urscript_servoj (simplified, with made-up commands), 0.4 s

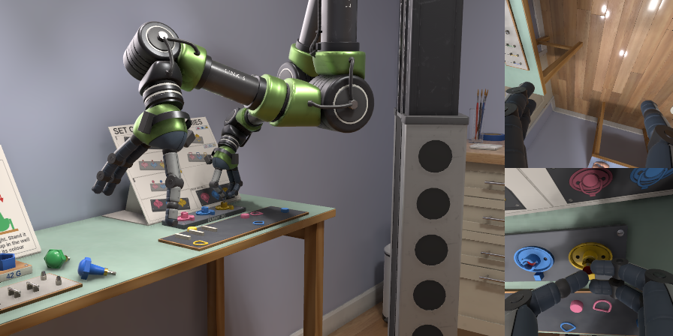R joints 51 14 59 40 -96 67, 393 -481 866, -2 12 -99, -50 -86 -10, 1, tips 0 -9 129, 12 11 132, -12 7 130. L joints 29 -8 119 -35 -111 -63, 369 447 1057, 31 18 -93, -86 47 -19, 126, tips 0 75 145, 12 -74 147, -12 -74 147. Torso joints 827. Base. Camera 68 1386 1264, 13 -98 -16, -99 -13 0
right: servoj([0.8926, 0.2500, 1.0327, 0.7057, -1.6678, 1.1635])
right: rq_move(254)
right: set_thumb([0.000, -0.009, 0.129])
right: set_index([0.012, 0.011, 0.132])
right: set_middle([-0.012, 0.007, 0.130])
left: servoj([0.5050, -0.1405, 2.0787, -0.6120, -1.9392, -1.0979])
left: rq_move(0)
left: set_thumb([0.000, 0.075, 0.145])
left: set_index([0.012, -0.074, 0.147])
left: set_middle([-0.012, -0.074, 0.147])
set_torso([0.827])
set_base([0.000, 0.000, 0.0000])

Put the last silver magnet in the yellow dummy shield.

right: servoj([0.8909, 0.2683, 0.9719, 0.7038, -1.6343, 1.1372])
right: rq_move(255)
right: set_thumb([0.000, -0.007, 0.128])
right: set_index([0.012, 0.007, 0.129])
right: set_middle([-0.012, 0.007, 0.129])
set_base([0.000, 0.000, 0.0001])
